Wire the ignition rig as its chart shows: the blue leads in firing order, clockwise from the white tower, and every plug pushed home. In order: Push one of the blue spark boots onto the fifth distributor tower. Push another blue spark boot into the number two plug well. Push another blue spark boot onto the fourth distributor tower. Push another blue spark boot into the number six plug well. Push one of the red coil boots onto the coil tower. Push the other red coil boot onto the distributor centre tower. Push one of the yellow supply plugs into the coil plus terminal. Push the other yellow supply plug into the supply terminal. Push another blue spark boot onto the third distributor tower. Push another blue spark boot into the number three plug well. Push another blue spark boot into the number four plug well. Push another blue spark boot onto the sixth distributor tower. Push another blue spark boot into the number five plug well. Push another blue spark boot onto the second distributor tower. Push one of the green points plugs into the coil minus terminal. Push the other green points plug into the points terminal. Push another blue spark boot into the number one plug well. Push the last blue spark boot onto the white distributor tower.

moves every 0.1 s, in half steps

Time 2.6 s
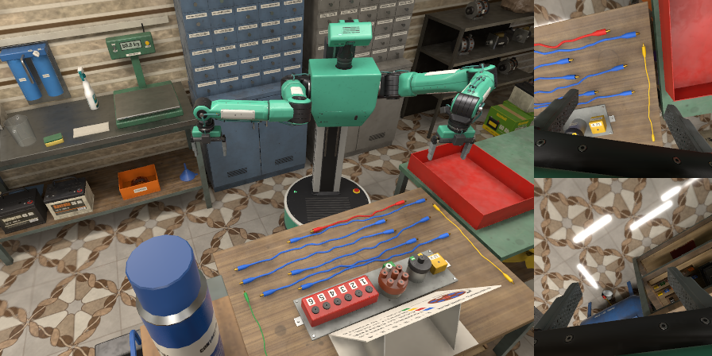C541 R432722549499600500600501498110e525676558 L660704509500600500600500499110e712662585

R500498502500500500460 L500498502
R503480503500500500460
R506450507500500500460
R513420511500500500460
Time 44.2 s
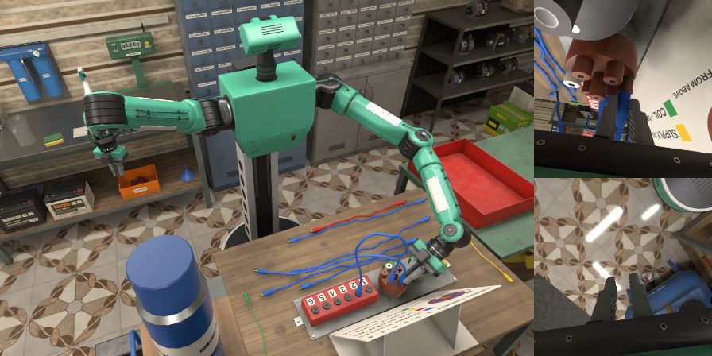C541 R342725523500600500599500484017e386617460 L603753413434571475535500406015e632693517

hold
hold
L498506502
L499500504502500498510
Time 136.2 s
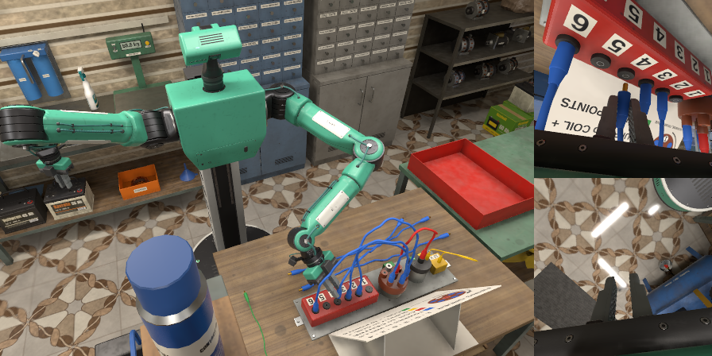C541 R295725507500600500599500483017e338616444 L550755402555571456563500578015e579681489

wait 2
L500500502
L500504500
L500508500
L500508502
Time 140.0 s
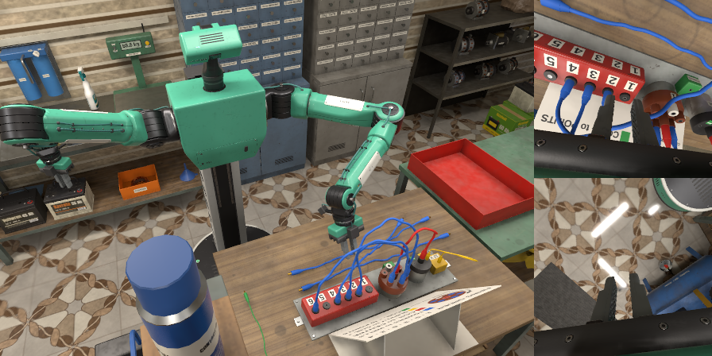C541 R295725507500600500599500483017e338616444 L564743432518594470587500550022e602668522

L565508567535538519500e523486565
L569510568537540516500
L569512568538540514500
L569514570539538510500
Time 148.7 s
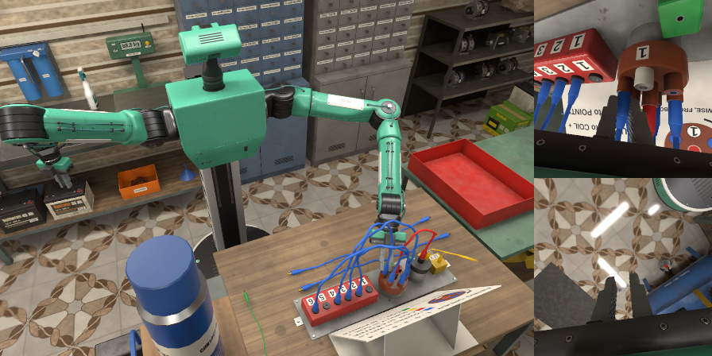C541 R295725507500600500599500483017e338616444 L591753423489570430599500484015e607678545

hold
hold
L500508502
L501502504502500500510
L501500504502500500507
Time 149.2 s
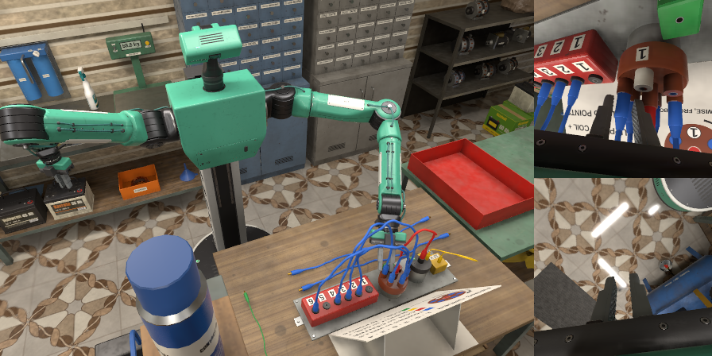C541 R296725507500600500599500483017e338616444 L591754423489571430599500484025e607678546

hold
hold
L499496506
L500488510
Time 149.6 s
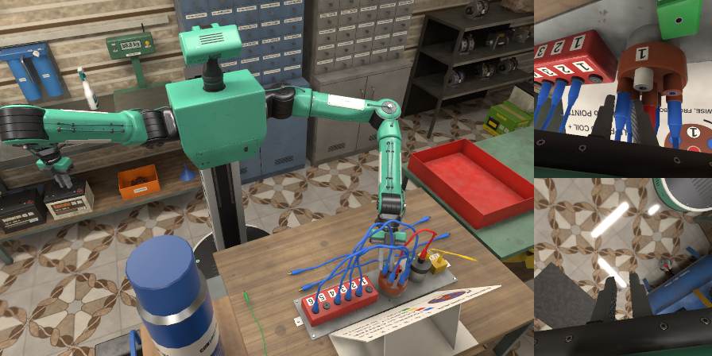C541 R295725507500600500599500483017e338616444 L591754423489571430599500484022e607678546

L504478520
L506456536
L502440547
L485432544506492501500
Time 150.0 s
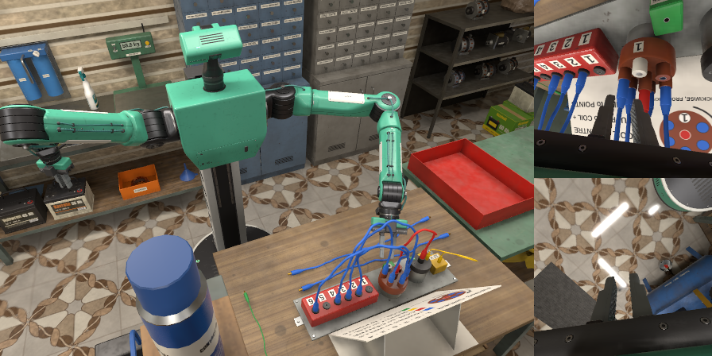C541 R296725507500600500599500483017e338616444 L592746429489571431599500485022e608674554

L465438535515484501500
L453458521524472499500
L454482515533460499500
L457496510535454502500e497488433
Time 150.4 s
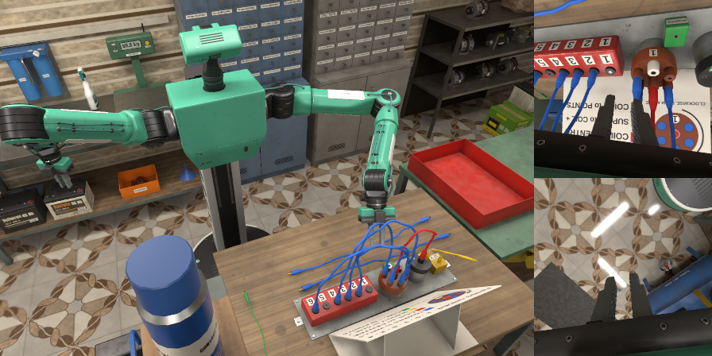C541 R295725507500600500599500483017e338616444 L584737435502581442600501504022e608671554

L459500509536454504500e495486425
L459502511534454507500
L458506512535454510500
L457508510534454513500
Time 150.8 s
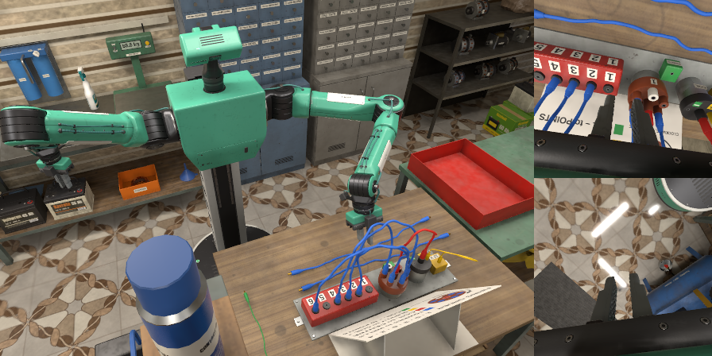C541 R296724507500600500599500483017e339617444 L575738437513595470591501541022e606669538

L456512512532456515500
L456514512531456520500
L455514510530456522500
L455516510526456525500e483508455
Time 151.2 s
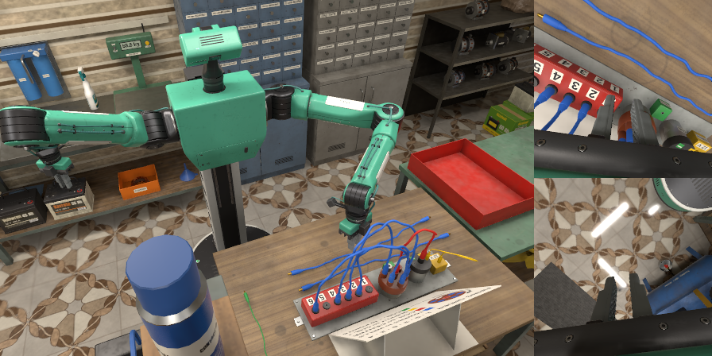C541 R295725507500600500599500483017e339617444 L565741439504600495573501569022e603670525

L453518511524456525500
L454520513523454528500
L453522511521454530500
L455524510517456531500
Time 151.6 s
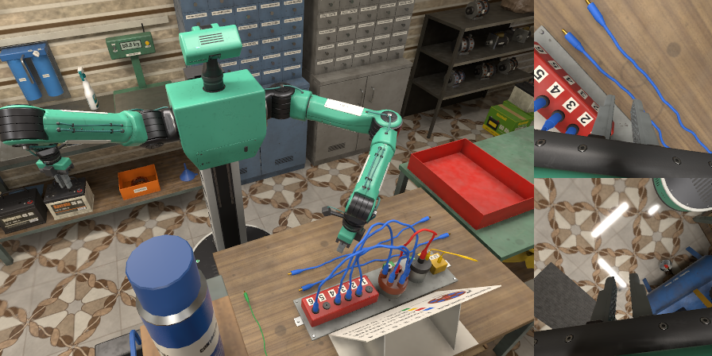C541 R295725507500600500599500483017e338616444 L555745440482598509546500589022e600674520

L457524510513456532500
L457524510510456535500
L459526509508456535500e505528523
L459528509506456536500
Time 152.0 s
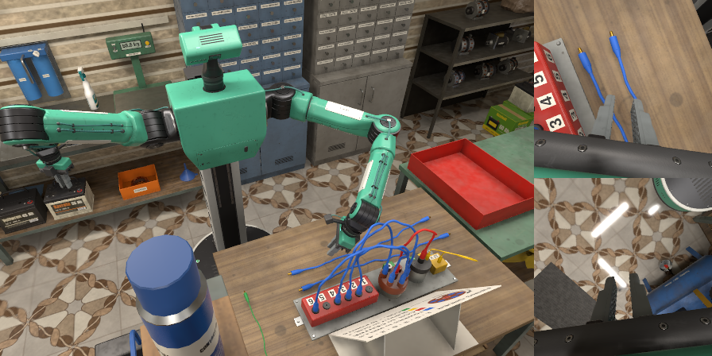C541 R295725507500600500599500483017e338617444 L546751442457590506515500599022e601681523

L459528507504454536500
L457534508500454535500
L453540509495458534500
L451550509495464530500
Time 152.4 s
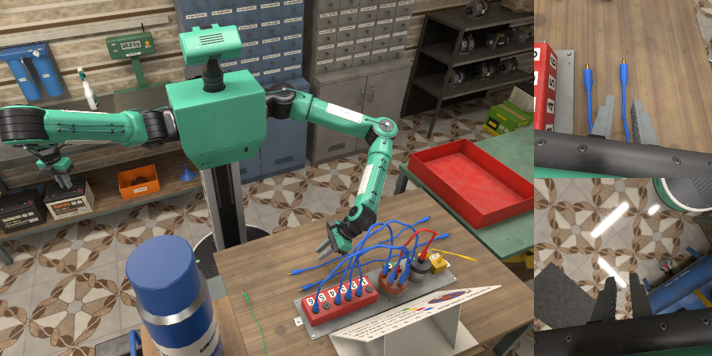C541 R295725507500600500599500483017e338617444 L536759443436576489483500598022e602689531

L450558507495472524500
L460558505497484513500
L474552502
L488530501
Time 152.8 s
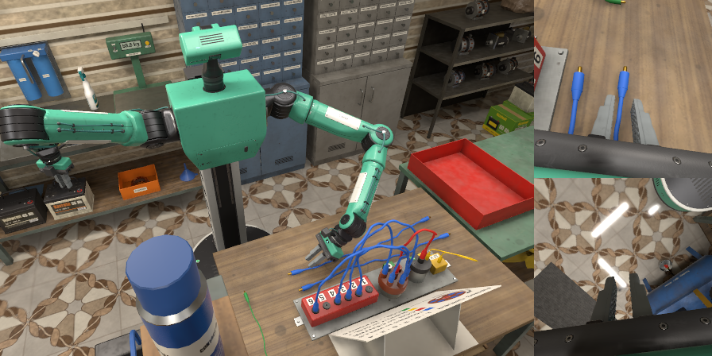C541 R295725507500600500599500483017e338617444 L529771443432571481473500596022e600698534

L496510501
hold
hold
L474502496e494500481
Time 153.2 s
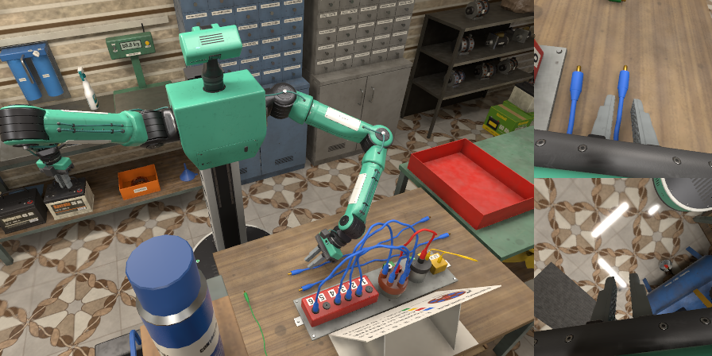C541 R295725507500600500599500483017e338617444 L529772443432571481473500596022e600698533

L450508489500498500500e486506466
L445518486e484514465
L461524490
L476524495
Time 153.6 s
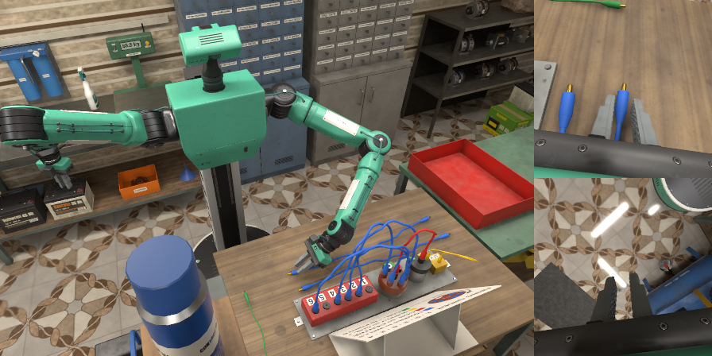C541 R295725507500600500599500483017e338616444 L519776440432571481472500596022e597701527

L485522499
L492516502
L498510500
L500508502
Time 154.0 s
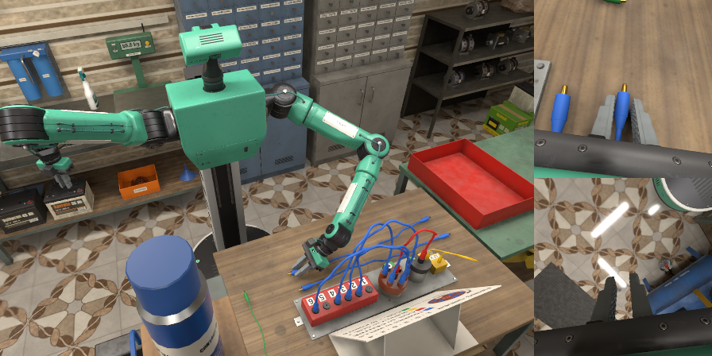C541 R295725507500600500599500483017e338616444 L517779440432571480472500596022e595703525

L500508502
hold
hold
hold
L500504502500500500479
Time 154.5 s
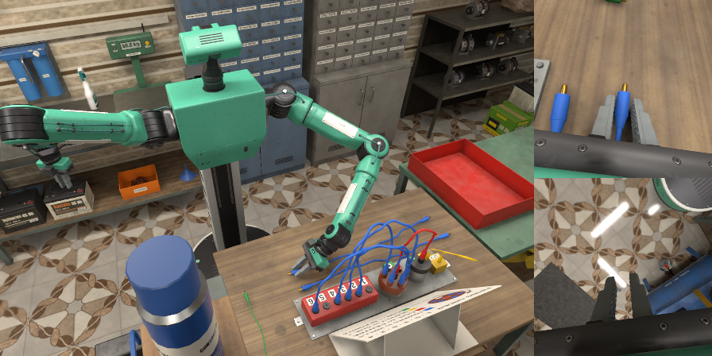C541 R295725507500600500599500483017e338616444 L517780440432570480472500596021e595704525

hold
hold
hold
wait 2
L503476497502500491500
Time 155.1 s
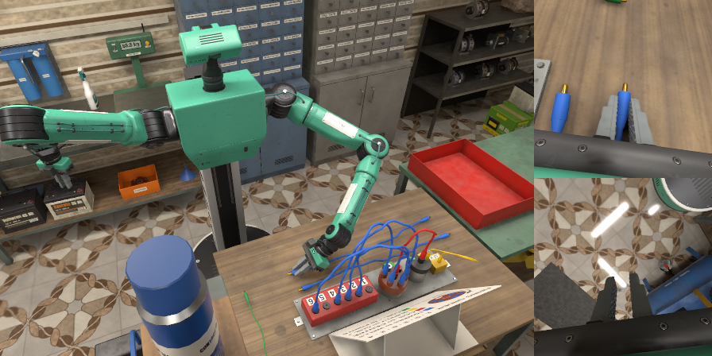C541 R295725507500600500599500483017e338616444 L517780440432570480472500596015e595704525

L506450490505502485500
L510438481505510470500
L514448478509518459500e492428428
L517456474509522451500
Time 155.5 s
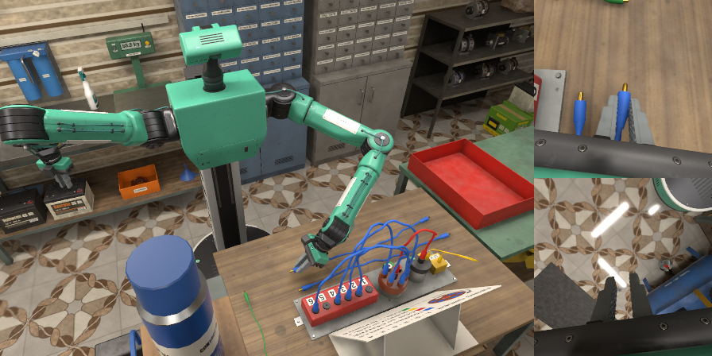C541 R296725507500600500599500483017e338616444 L519771437443581485476501597015e596692517

L518464471509524449500
L518470471507526449500
L520470471503528450500
L522472468499530451500
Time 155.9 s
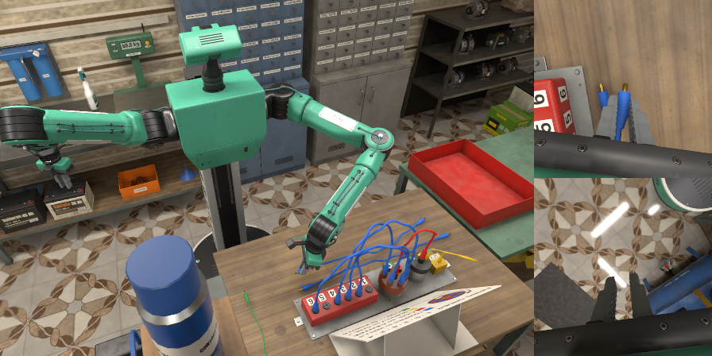C541 R295725507500600500599500483017e338616444 L523763430478597499497500600015e589680500

L523474466497530451500e451448429
L523476466495528452500
L523476464493528452500
L523480464491530453500
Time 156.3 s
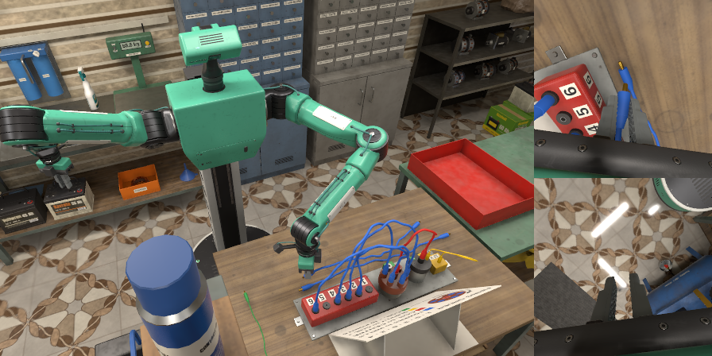C541 R295725507500600500599500483017e338616444 L528758422512599497518501598015e580670488

L522482462487530454500
L522484462485528454500
L523484464482528455500
L522486462480530457500e460478468
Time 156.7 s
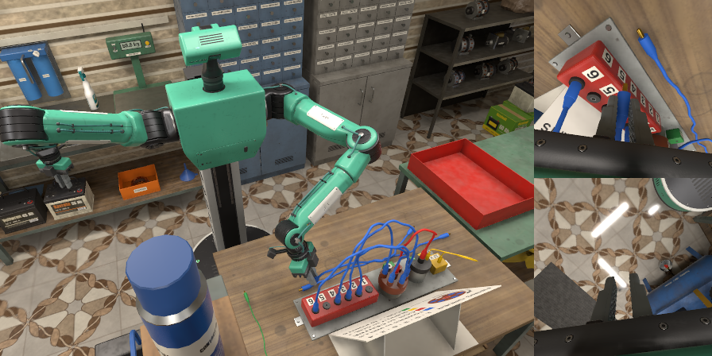C541 R295725507500600500599500483017e338616444 L532755413542589482539501592015e571665480

Re502498498 L524488462481532461500e468480477
L526492459480532468500e478486484
L527498457484530475500
L525502455491520486500
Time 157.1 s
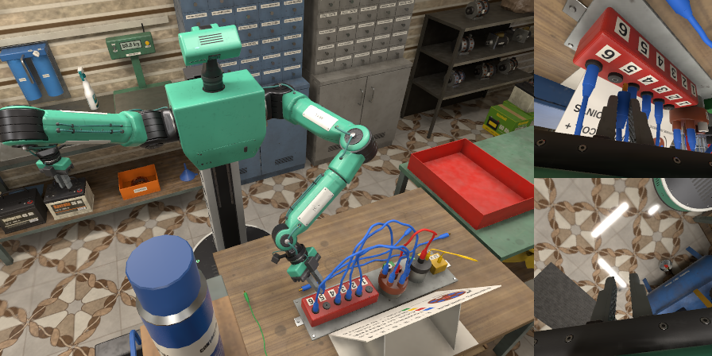C541 R295725507500600500599500483017e338617444 L537753404555573460559500581015e566661476

L523512464497510495500
L514510480498506500500
L505502495
L500498502
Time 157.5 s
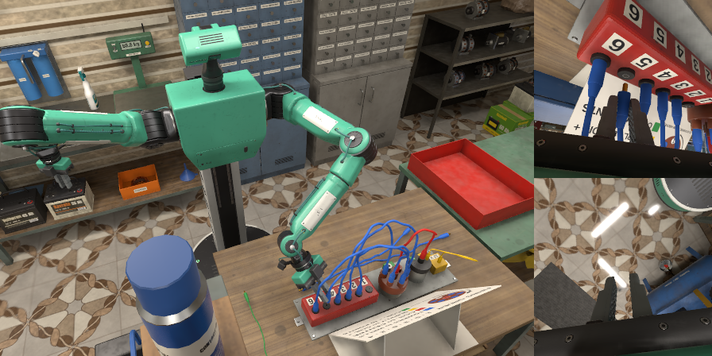C541 R295725507500600500599500483017e338617444 L541755399554571455563500577015e566663476

hold
hold
hold
hold
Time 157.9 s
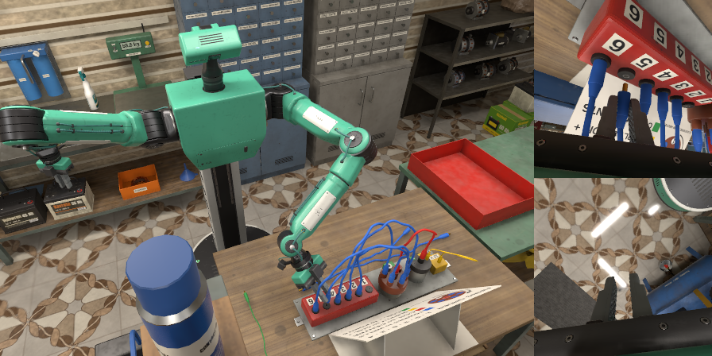C541 R295725507500600500599500483017e338617444 L540755399554571455563500578015e566663476

hold
hold
hold
hold
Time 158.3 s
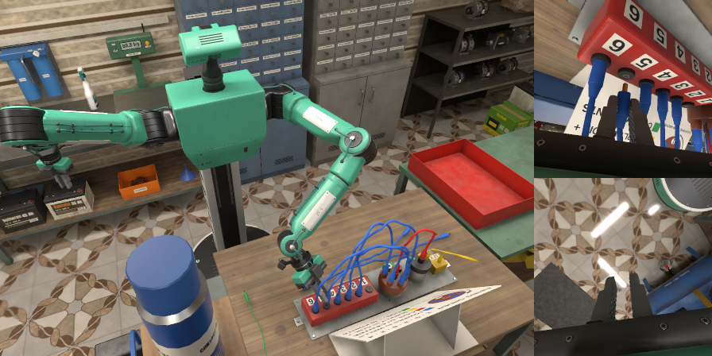C541 R295725507500600500599500483017e338617444 L540755399554571455563500578015e566663476

hold
hold
hold
hold
